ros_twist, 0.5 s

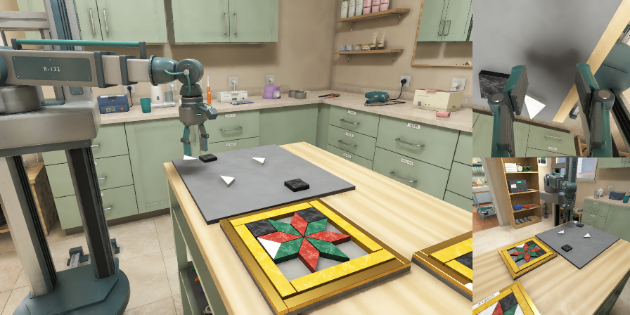R 279 499 86, 0 0 -100, 39 -92 0, 50. Base. Camera 1094 316 346, -88 34 -33, 37 93 -3

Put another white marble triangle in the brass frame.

twist: {linear: {x: -0.149, y: -0.015, z: -0.028}, angular: {x: -0.01, y: 0.00, z: 0.14}}
gripper: {position: 0.050}
cmd_vel: {linear: {x: 0.000, y: 0.000}, angular: {z: 0.000}}
